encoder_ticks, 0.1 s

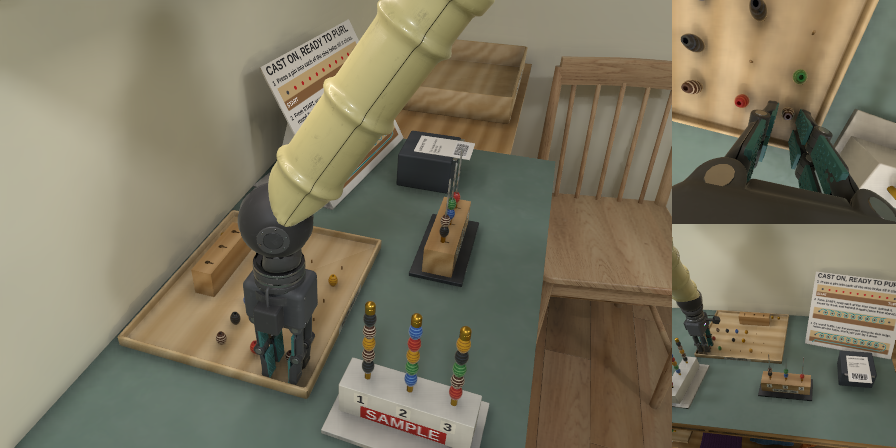R joints 129 -13 15 94 -7 -34 -70, 755 31 829, 0 0 -100, -100 -9 0, 26. Torso joints 603. Base. Camera 454 513 1443, 35 -75 -57, -91 -42 0
3515,1896,2220,3120,1973,1666,1253,26,603,0,0,2048

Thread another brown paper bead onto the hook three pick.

3515,1897,2221,3120,1971,1666,1249,11,603,0,0,2048
